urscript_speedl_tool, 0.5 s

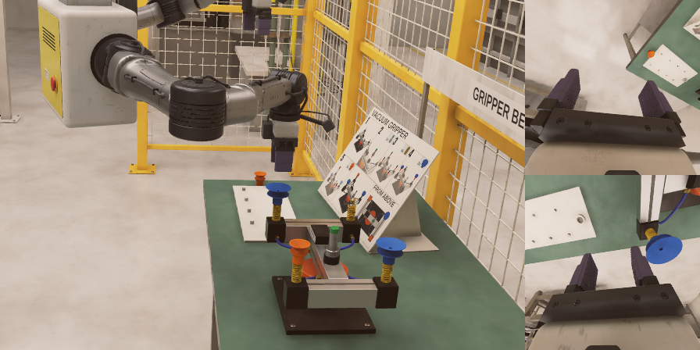R 73 505 1486, 0 100 0, 11 0 -99, 54. L -1 312 2215, 0 100 0, 45 0 -89, 94. Camera 740, 2 34 94, 100 -6 0

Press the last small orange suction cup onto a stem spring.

speedl(in_tool([0.009, -0.226, 0.070, 0.00, 0.00, 0.00]), a=5) # right
rq_move(108) # right
speedl(in_tool([0.000, 0.000, 0.000, 0.00, 0.00, 0.00]), a=5) # left
rq_move(0) # left
